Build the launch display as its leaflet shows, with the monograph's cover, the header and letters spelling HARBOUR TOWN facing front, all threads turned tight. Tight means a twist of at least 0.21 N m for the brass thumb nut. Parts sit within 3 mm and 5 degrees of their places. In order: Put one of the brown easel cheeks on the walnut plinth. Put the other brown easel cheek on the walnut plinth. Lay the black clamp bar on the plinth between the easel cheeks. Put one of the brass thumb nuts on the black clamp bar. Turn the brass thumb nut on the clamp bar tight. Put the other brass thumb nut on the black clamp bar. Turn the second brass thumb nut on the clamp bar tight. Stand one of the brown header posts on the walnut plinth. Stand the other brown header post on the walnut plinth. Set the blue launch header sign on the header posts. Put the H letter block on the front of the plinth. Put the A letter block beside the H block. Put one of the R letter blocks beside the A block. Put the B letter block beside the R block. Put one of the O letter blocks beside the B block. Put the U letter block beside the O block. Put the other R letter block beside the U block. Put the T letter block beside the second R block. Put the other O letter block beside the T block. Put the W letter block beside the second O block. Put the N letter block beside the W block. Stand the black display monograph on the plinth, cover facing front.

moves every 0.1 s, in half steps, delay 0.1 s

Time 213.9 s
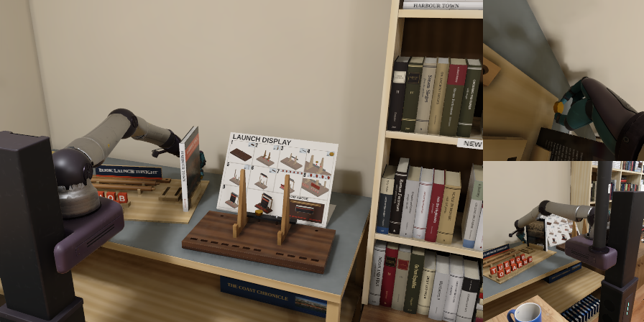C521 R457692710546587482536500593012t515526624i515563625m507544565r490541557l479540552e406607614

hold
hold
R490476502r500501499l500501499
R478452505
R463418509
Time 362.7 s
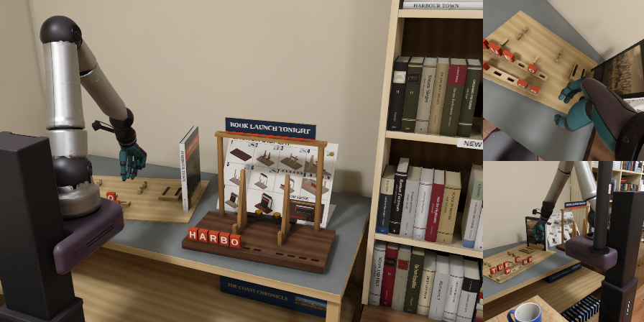C521 R400658629487597478521525595032t515523624i524570625m506571625r490540566l478540559e387533561

R374508568504496500500e410532530
R374512568507496499500e408538529
R377516567508496497500
R379524566512496494500
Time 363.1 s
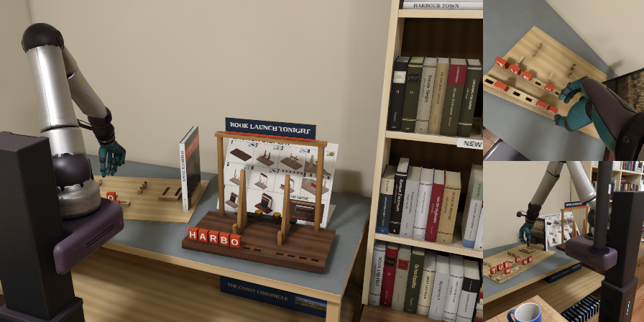C521 R379660641487597479519523595032t515523624i524570625m506571625r490540566l478540559e372538566

R380532565514494494500
R383544564520492492500
R389556560523492489500
R400570552524492487500
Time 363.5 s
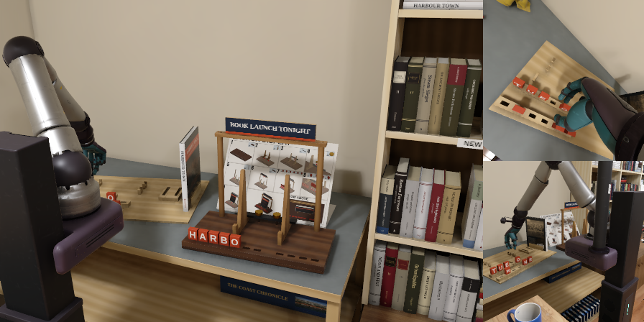C521 R359665653492599486517516597032t515523624i524570625m506571625r490540566l478540559e356547571

R415576543523494489500
R442574528517496493500
R471564515511498496500
R491542505
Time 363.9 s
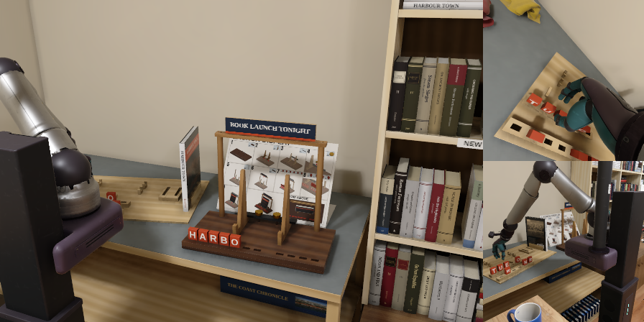C521 R344678661499600497513503599032t515523624i524570625m506571625r490540566l478540559e339562573

R498522499503500499500
hold
hold
hold
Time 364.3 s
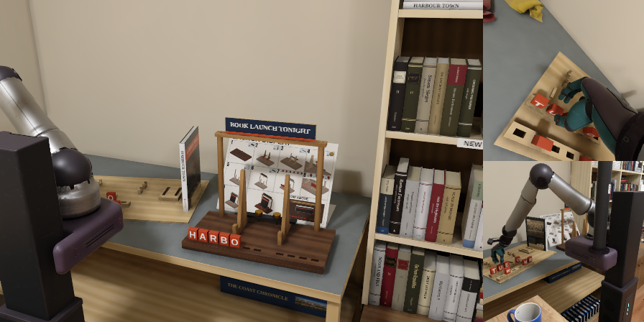C521 R342683662500600500513500599032t515523624i524570625m506571625r490540566l478540559e337566575

hold
hold
hold
R504498497
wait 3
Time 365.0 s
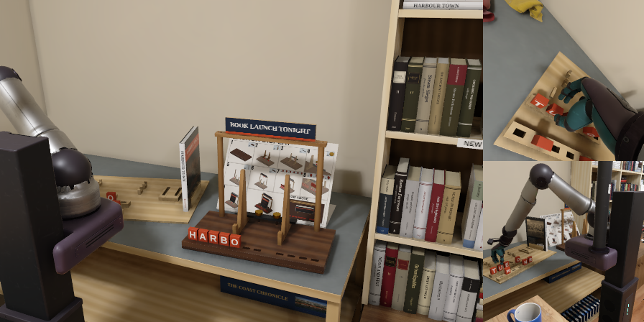C521 R343683662500600500513500599032t515523624i524570625m506571625r490540566l478540559e337566575

R504512497t500505500i500495500m500495500
R504524495501500498500
R504532495i500495500m500495500
R504528497t500504500i500495500m500495500
R502520496t500504500i500495500m500495500
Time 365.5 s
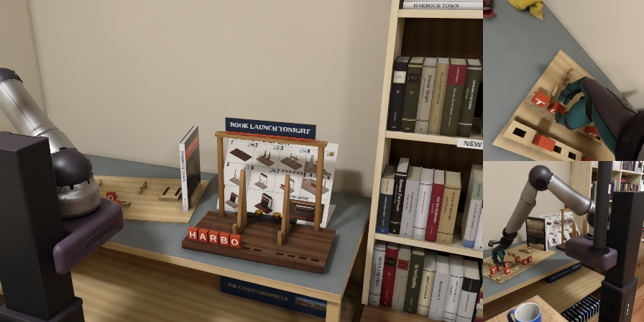C521 R343687662500600500513500599023t515527624i524565625m506566625r490540566l478540559e336568576

Rt500504500i500495500m500495500
R501502498502500501500t500504500i500495500m500495500
Rt500504500i500495500m500495500
Rt501503499i499498499m500498499
